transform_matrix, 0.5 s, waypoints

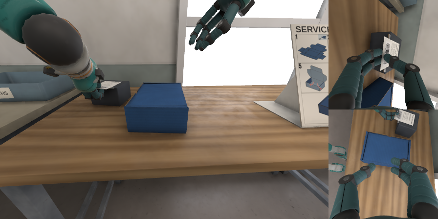R 554 -100 214, 4 59 -81, 98 13 14, 34, tips 0 -26 145, 12 25 147, -12 25 146. L 610 216 81, 81 21 -55, 57 -2 82, 1, tips 0 9 143, 12 -10 145, -12 -9 145. Base. Head -1 26. Camera 193 -2 200, 90 -1 -44, -2 -100 0
right matrix: -0.182 0.983 0.037 0.554 0.800 0.126 0.586 -0.100 0.572 0.136 -0.809 0.214; gripper: 0.034; thumb: 0.000 -0.026 0.145; index: 0.012 0.025 0.147; middle: -0.012 0.025 0.146
left matrix: -0.163 0.567 0.807 0.610 0.977 -0.023 0.214 0.216 0.140 0.823 -0.550 0.081; gripper: 0.001; thumb: 0.000 0.009 0.143; index: 0.012 -0.010 0.145; middle: -0.012 -0.009 0.145
base: 0.000 0.000 0.000
head: -0.017 0.452

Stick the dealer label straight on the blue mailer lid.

right index: 0.012 0.025 0.146
left matrix: -0.164 0.563 0.810 0.611 0.977 -0.023 0.214 0.217 0.139 0.826 -0.546 0.085; gripper: 0.000; thumb: 0.000 -0.004 0.138; index: 0.012 0.001 0.141; middle: -0.012 0.001 0.141
